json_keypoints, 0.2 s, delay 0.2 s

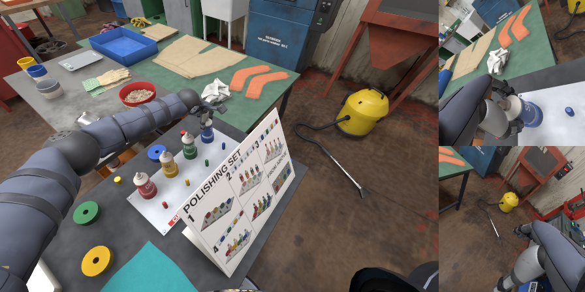R 291 -560 1262, 0 0 -100, 79 -61 0, 96, tips 15 -12 123, 21 106 124, 4 106 125, -13 107 122, -28 104 102. L 686 -10 950, 0 0 -100, -94 35 0, 38, tips 15 -19 124, 24 -72 125, 7 -71 125, -10 -43 56, -22 -42 51. Base. Head -6 51. Camera 126 -8 1506, 62 -6 -78, -10 -99 0
{"right": {"points": [290.6, -559.2, 1381.5, 244.6, -524.2, 1261.4, 336.5, -595.0, 1261.6], "thumb": [15.0, -12.0, 123.1], "index": [21.1, 105.6, 124.2], "middle": [4.0, 106.3, 125.3], "ring": [-12.5, 106.7, 121.6], "little": [-28.1, 104.4, 102.2]}, "left": {"points": [685.2, -10.7, 1070.5, 658.5, -0.2, 950.4, 712.6, -20.2, 950.5], "thumb": [14.8, -18.9, 124.3], "index": [24.0, -72.2, 125.3], "middle": [6.6, -70.9, 125.5], "ring": [-10.0, -43.2, 55.7], "little": [-21.8, -41.6, 51.1]}, "base": [0.0, 0.0, 0.000], "head": [-0.100, 0.898]}

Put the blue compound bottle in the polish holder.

{"right": {"points": [290.2, -559.3, 1381.6, 244.3, -524.2, 1261.4, 336.2, -595.0, 1261.7]}, "left": {"points": [684.7, -10.0, 1065.4, 665.0, -2.1, 945.4, 705.3, -17.0, 945.5], "thumb": [17.0, -41.0, 119.2], "index": [22.4, -60.5, 122.5], "middle": [6.4, -60.7, 122.3], "ring": [-10.4, -42.6, 55.9], "little": [-21.3, -41.2, 51.3]}}
